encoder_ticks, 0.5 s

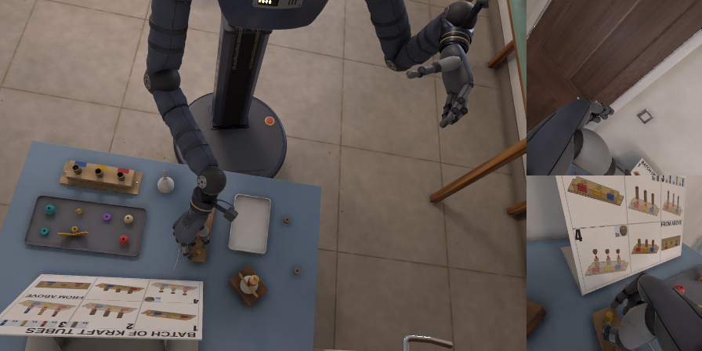R joints 18 12 -24 79 -18 -66 96, 618 -226 45, 36 21 -91, 50 -86 0, 13, tips 15 27 124, 15 67 126, 7 44 74, -10 40 66, -22 39 59. L joints 14 32 28 142 63 -76 89, 456 248 535, 48 -87 -13, -87 -49 5, 96, tips 15 12 123, 21 -106 124, 4 -106 125, -13 -107 122, -28 -104 102. Torso joints 828. Camera 849 -274 1194, -35 21 -92, 14 98 17
2258,2183,1777,2946,1838,1301,3143,13,15,27,124,15,67,126,7,44,74,-10,40,66,-22,39,59,2205,2411,2371,3663,2764,1187,3060,96,15,12,123,21,-106,124,4,-106,125,-13,-107,122,-28,-104,102,828

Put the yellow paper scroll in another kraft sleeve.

2260,2180,1777,2936,1836,1308,3146,9,15,31,124,15,63,126,7,44,74,-10,40,66,-21,39,59,2205,2411,2371,3662,2765,1187,3060,96,15,12,123,21,-106,124,4,-106,125,-13,-107,122,-28,-104,102,828
